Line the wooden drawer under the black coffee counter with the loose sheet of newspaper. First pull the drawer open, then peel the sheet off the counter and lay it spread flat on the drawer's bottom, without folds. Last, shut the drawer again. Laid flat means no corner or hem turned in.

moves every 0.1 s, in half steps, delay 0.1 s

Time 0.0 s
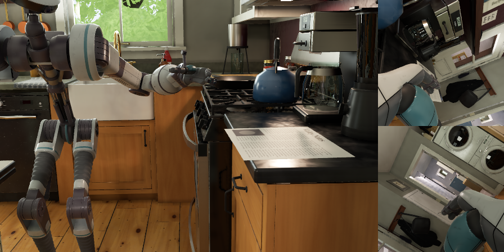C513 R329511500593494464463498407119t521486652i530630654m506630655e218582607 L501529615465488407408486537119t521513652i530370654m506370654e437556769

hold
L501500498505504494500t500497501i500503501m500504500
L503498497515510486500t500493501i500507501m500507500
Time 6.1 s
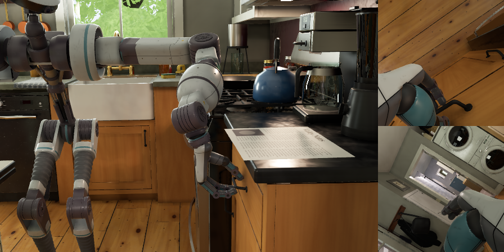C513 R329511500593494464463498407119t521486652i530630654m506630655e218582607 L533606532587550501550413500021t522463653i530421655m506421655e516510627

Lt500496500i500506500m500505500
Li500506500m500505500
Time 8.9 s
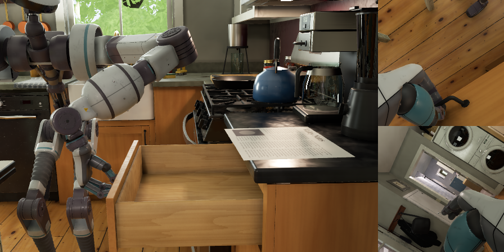C513 R329511500593494464463498407119t521486652i530630654m506630655e218582607 L441607532587550500550413500000t519444650i525433654m505438652e489505582

hold
hold
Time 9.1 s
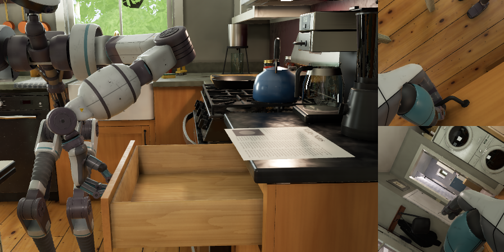C513 R329511500593494464463498407119t521486652i530630654m506630655e218582607 L440607532587550501550413500000t519444650i525433654m505438652e488505581

L498496499
Lt505480491i503519492m501505497
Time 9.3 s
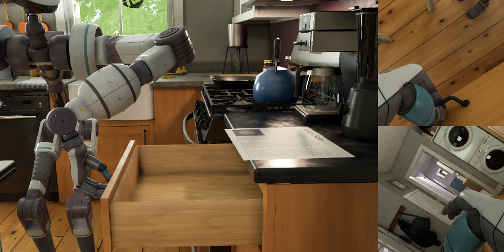C513 R329511500593494464463498407119t521486652i530630654m506630655e218582607 L440607532587550500550413500000t519444650i526433654m505438652e488505581

Lt501493497i502506498m500502499
Lt500501500i499500500m500499500
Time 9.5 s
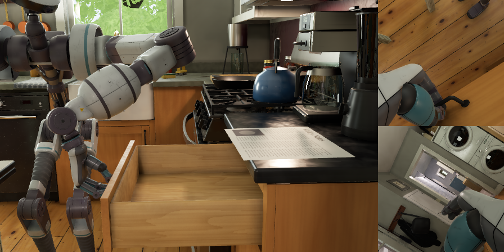C513 R329511500593494464463498407119t521486652i530630654m506630655e218582607 L440607532587550501550413500000t520444650i526433654m505438652e488505581

Li499500500
Lt500501500i499500499
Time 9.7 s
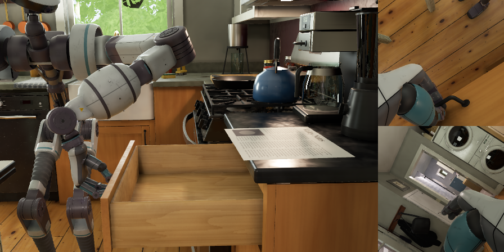C513 R329511500593494464463498407119t521486652i530630654m506630655e218582607 L440606532587550501550413500000t519445650i526431655m505437652e488505581

Lt500502500m500499500
Lt500504500i499499499m500497499
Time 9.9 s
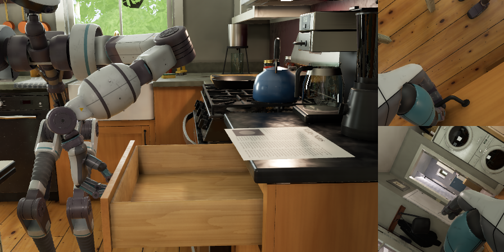C513 R329511500593494464463498407119t521486652i530630654m506630655e218582607 L440606532587550501550413500000t520445650i526430655m505437653e488505581

Lt500510502i501495500m500491501
Lt501513502i501494500m500489501
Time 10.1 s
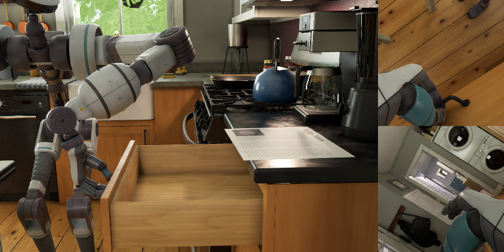C513 R329511500593494464463498407119t521486652i530630654m506630655e218582607 L440606532587550501550413500000t519447650i525429654m505434652e488505581

Lt502514503i503495500m501489502
Lt502515503i503497500m501494501
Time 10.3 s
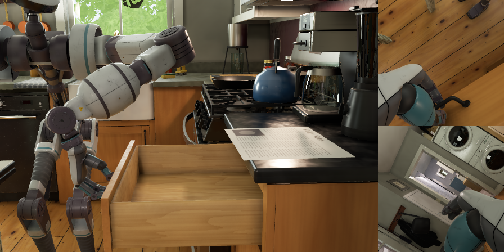C513 R329511500593494464463498407119t521486652i530630654m506630655e218582607 L439606532587550500550413500006t520452651i526425654m505426653e488504581

Lt501514503
L500500500t501514502i502498500m500499500
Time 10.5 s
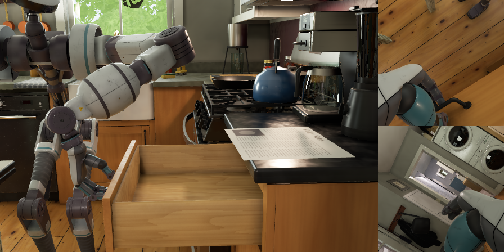C513 R329511500593494464463498407119t521486652i530630654m506630655e218582607 L439606532587550500550413500015t522458652i529423654m506422654e488504581

L486492501t501513502i501497500m500497500
L473480501t500511501
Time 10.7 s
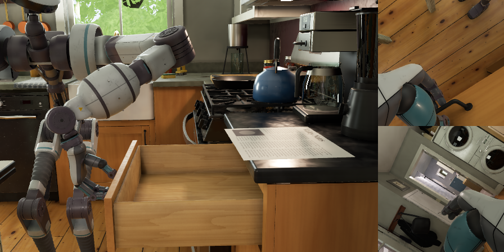C513 R329511500593494464463498407119t521486652i530630654m506630655e218582607 L439606532587550501550413500022t522465653i530422654m506422654e488504581

L467464498t499501500
L470446495t499494499e489478491
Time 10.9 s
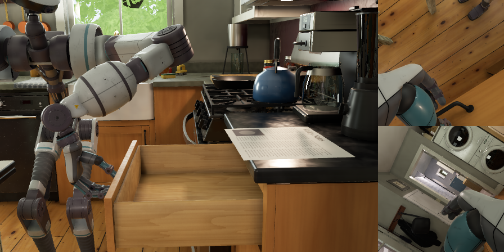C513 R329511500593494464463498407119t521486652i530630654m506630655e218582607 L435602532587550500550413500032t522472654i530420654m506420654e486502579

Re500500500 L484426491500500497500t499493499e496470499
L502412489501498496500e503462508
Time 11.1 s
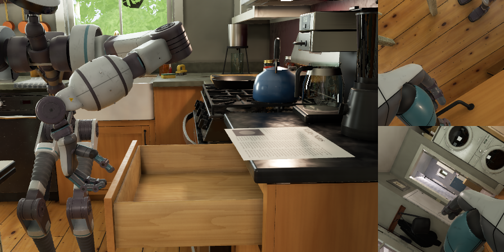C513 R329512500593494464464498407119t521486652i530630654m506630655e218583606 L432595531587549500549413500027t521467653i530420654m506419654e486500579

Re499490507 L517400483500498497500t500498500e510454516
L530408486501498496500e513458522
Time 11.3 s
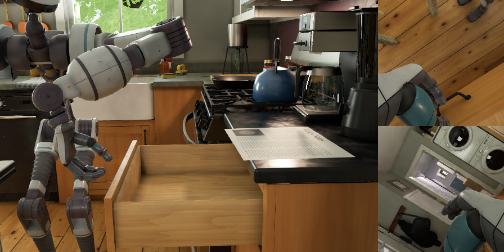C513 R329511500593494464463497407119t521486652i530630654m506630655e218582607 L433586529587549501549413500025t521465653i530420654m506419654e486497580

L553418482501498493500t500499500e524470531
L574434479502498491500
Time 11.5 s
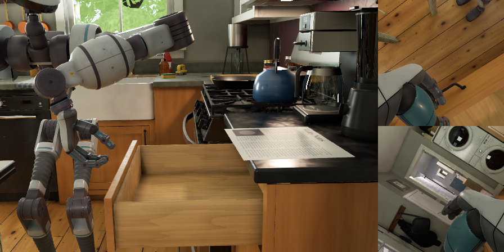C513 R329512500593494464463498407119t521486652i530630654m506630655e218583607 L439574527588547501547412501025t521465653i530420654m506419654e489491584

L591450478501498493500
L598466479499498492500
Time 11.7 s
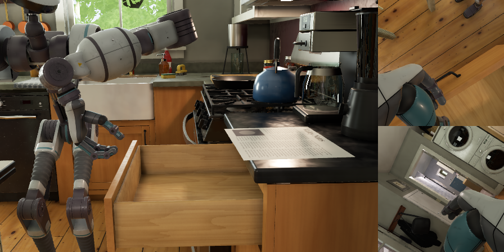C513 R329511500593494464463498407119t521486652i530630654m506630655e218582607 L446570526589545501545411500024t521465653i530420654m506419654e491490587

L601474478499498492500e533498542
L601478478501498490500e528506535
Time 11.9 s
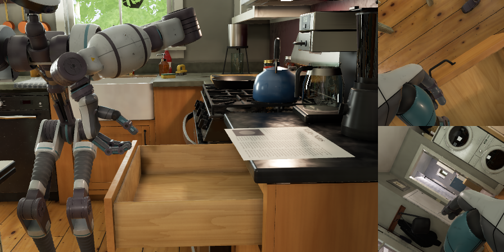C513 R329511501593494464463498407119t521486652i530630654m506630655e218582607 L457566523590543502543410501024t521464653i530420654m506419654e494488591

L602482477501500490500e525506532
L602488477499500492500e524502534
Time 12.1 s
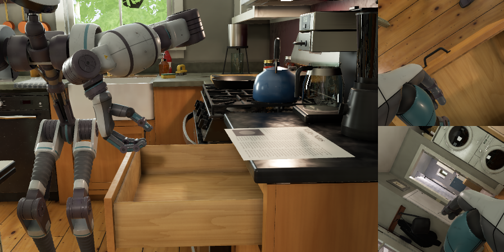C513 R329511500593494464463498407119t521486652i530630654m506630655e218582607 L468564521592540503540408501024t521464653i530420654m506419654e498489596

L602494477500500494500e519506527
L602498474501500493500e516510522
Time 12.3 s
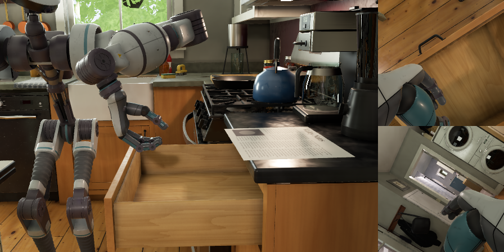C513 R329511500593494464464498407119t521486652i530630654m506630655e218582607 L479563519592538503538407501024t521464653i530420654m506419654e500489599

L601500471499500492500
L600504473498500493500
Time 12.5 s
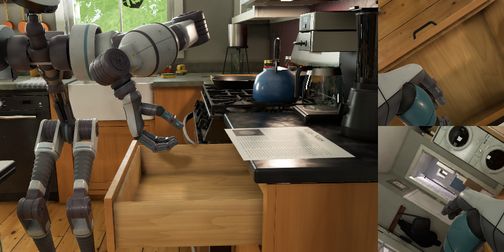C513 R329511501593494464463498407119t521486652i530630654m506630655e218582607 L491562516593536504536407501024t521464653i530420654m506419654e502490602

L592502476500500494500
L581502480500500494500
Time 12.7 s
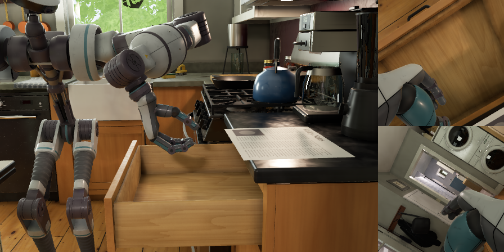C513 R329511500593494464463498407119t521486652i530630654m506630655e218582607 L501562513594534504534406501024t521464653i530420654m506419654e503490604

L565502482500500494500e505510504
L549502486
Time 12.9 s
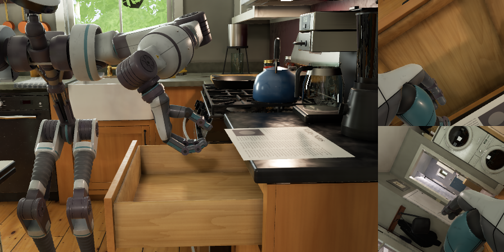C513 R329511500593494464463498407119t521486652i530630654m506630655e218582607 L510562511595532505532405501024t521464653i530420654m506419654e504491604

L526502491
hold
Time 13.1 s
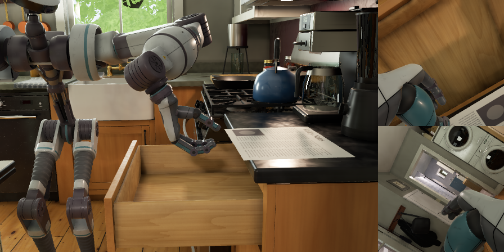C513 R329511500593494464463498407119t521486652i530630654m506630655e218582607 L514563510595532505531405501024t521464653i530420654m506419654e504492605

hold
hold
